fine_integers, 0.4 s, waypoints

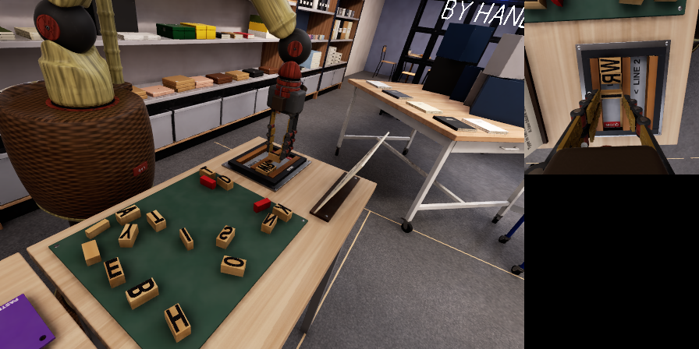R 604 130 65, 0 -1 -100, -96 28 0, 41. Base. Camera 745 -567 411, -21 82 -53, 94 32 12
60424,12985,6512,18852,-25081,141,4100,0,0,0

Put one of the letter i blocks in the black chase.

60361,12879,6376,18820,-25150,71,3732,-3,2,3
